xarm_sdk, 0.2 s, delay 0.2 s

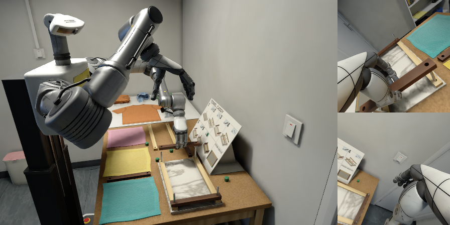R 499 -260 515, 0 0 -100, 100 0 0, 104, tips 9 -10 133, 25 112 135, 7 113 135, -11 113 131. L 545 67 128, -1 -1 -100, -11 99 -1, 19, tips 16 -34 134, 24 -69 135, 7 -69 135, -11 -69 131. Base. Camera 465 -1010 771, 3 92 -39, 100 -4 -2
right.set_servo_cartesian([499.0, -259.9, 515.0, -179.9, -0.1, 90.0])
right.set_gripper_position(850)
right.move_thumb(8.8, -10.0, 133.1)
right.move_index(24.9, 112.2, 134.9)
right.move_middle(6.5, 112.7, 135.3)
right.move_ring(-11.4, 113.1, 131.4)
left.set_servo_cartesian([544.8, 67.3, 127.7, -179.6, -0.7, -173.8])
left.set_gripper_position(160)
left.move_thumb(15.8, -33.5, 134.1)
left.move_index(24.5, -69.2, 135.2)
left.move_middle(6.7, -69.2, 135.2)
left.move_ring(-11.5, -68.7, 131.2)
base.move(0.0, 0.0, 0.0)

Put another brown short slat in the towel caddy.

right.set_servo_cartesian([498.8, -259.4, 515.2, -179.8, -0.1, 90.0])
left.set_servo_cartesian([544.0, 67.7, 117.8, -179.5, -0.6, -173.8])
left.set_gripper_position(36)
left.move_thumb(14.2, -44.9, 131.3)
left.move_index(23.8, -62.9, 133.4)
left.move_middle(6.6, -65.3, 134.0)
left.move_ring(-11.5, -65.9, 130.5)
